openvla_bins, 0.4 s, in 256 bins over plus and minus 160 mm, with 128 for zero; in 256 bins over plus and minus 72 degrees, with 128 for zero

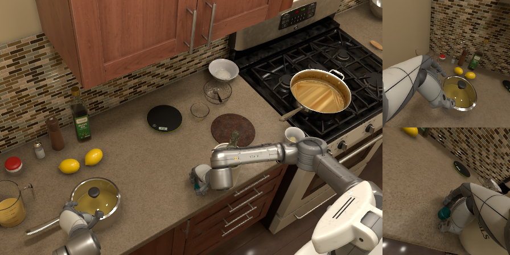R 28 234 1685, -8 63 77, -43 -72 55, 49, tips 13 18 134, 26 83 135, 7 84 136, -11 43 72. L -337 263 1362, 22 -4 97, 92 35 -19, 46, tips 12 -8 134, 16 -93 135, 7 -47 80, -11 -43 71. Camera 1457, 8 -64 -77

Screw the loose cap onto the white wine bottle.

128 128 128 128 128 128 121 128 128 128 128 128 128 128 128 128 128 128 128 128 128 128 128 128 128 156 127 136 129 132 118 129 127 114 156 128 128 128
